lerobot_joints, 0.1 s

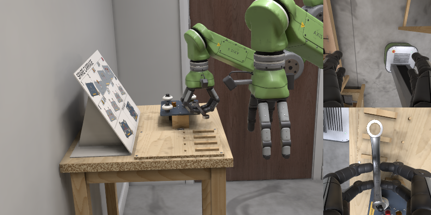R joints -6 6 16 95 109 160 106, 483 -160 897, 0 -1 -100, 99 16 0, 9, tips 18 -13 130, 18 12 130, -18 12 130, -18 -13 130. L joints 29 -36 91 63 75 -165 136, 385 364 1009, 0 0 -100, 0 -100 0, 126, tips 18 74 147, 18 -74 147, -18 -74 147, -18 74 147. Torso joints 765. Base. Camera 584 1164 1336, 2 -95 -30, -100 -1 -5
{"right_j1.pos": -5.6, "right_j2.pos": 6.2, "right_j3.pos": 16.1, "right_j4.pos": 94.8, "right_j5.pos": 108.8, "right_j6.pos": 160.2, "right_j7.pos": 105.7, "right_grip.pos": 7, "right_thumb_x.pos": 17.9, "right_thumb_y.pos": -13.0, "right_thumb_z.pos": 129.9, "right_index_x.pos": 18.4, "right_index_y.pos": 11.9, "right_index_z.pos": 130.4, "right_middle_x.pos": -18.4, "right_middle_y.pos": 12.4, "right_middle_z.pos": 130.3, "right_ring_x.pos": -18.4, "right_ring_y.pos": -12.7, "right_ring_z.pos": 130.4, "left_j1.pos": 28.6, "left_j2.pos": -35.9, "left_j3.pos": 91.0, "left_j4.pos": 63.2, "left_j5.pos": 75.0, "left_j6.pos": -164.8, "left_j7.pos": 136.3, "left_grip.pos": 100, "left_thumb_x.pos": 18.4, "left_thumb_y.pos": 74.0, "left_thumb_z.pos": 146.6, "left_index_x.pos": 18.4, "left_index_y.pos": -74.1, "left_index_z.pos": 146.5, "left_middle_x.pos": -18.4, "left_middle_y.pos": -74.1, "left_middle_z.pos": 146.5, "left_ring_x.pos": -18.4, "left_ring_y.pos": 74.1, "left_ring_z.pos": 146.5, "t1.pos": 764.9, "forward.pos": 0.0, "left.pos": 0.0, "turn_left.pos": 0.0}

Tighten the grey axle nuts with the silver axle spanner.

{"right_j1.pos": -4.9, "right_j2.pos": 6.5, "right_j3.pos": 16.1, "right_j4.pos": 94.5, "right_j5.pos": 109.0, "right_j6.pos": 159.9, "right_j7.pos": 105.2, "right_grip.pos": 0, "right_thumb_x.pos": 18.0, "right_thumb_y.pos": -9.2, "right_thumb_z.pos": 127.9, "right_index_x.pos": 18.4, "right_index_y.pos": 6.4, "right_index_z.pos": 127.6, "right_middle_x.pos": -18.4, "right_middle_y.pos": 4.8, "right_middle_z.pos": 126.4, "right_ring_x.pos": -18.4, "right_ring_y.pos": -5.3, "right_ring_z.pos": 126.5, "left_j1.pos": 28.6, "left_j2.pos": -35.8, "left_j3.pos": 91.0, "left_j4.pos": 63.1, "left_j5.pos": 75.0, "left_j6.pos": -164.8, "left_j7.pos": 136.4, "left_grip.pos": 100, "left_thumb_x.pos": 18.4, "left_thumb_y.pos": 74.0, "left_thumb_z.pos": 146.6, "left_index_x.pos": 18.4, "left_index_y.pos": -74.1, "left_index_z.pos": 146.5, "left_middle_x.pos": -18.4, "left_middle_y.pos": -74.1, "left_middle_z.pos": 146.5, "left_ring_x.pos": -18.4, "left_ring_y.pos": 74.1, "left_ring_z.pos": 146.5, "t1.pos": 764.9, "forward.pos": 0.1, "left.pos": 0.0, "turn_left.pos": 0.0}
